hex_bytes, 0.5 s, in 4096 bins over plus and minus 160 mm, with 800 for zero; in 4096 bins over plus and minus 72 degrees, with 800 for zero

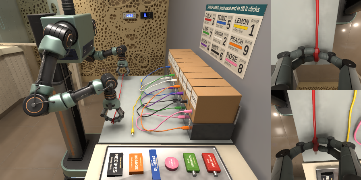R -134 554 678, 0 100 -2, 100 0 -4, 9, tips 0 -14 129, 12 12 131, -12 12 130. L -120 555 1301, 1 100 2, -100 0 9, 9, tips 0 15 130, 12 -11 131, -12 -11 131. Base. Camera 592, -1 47 88, 100 3 0

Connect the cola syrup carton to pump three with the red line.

81496864A7CC8467FAFFF8008507D18007B57D38007B57D77CE67463687B8357D5FFF8007CF7DF8008227E380082D7E2800800800
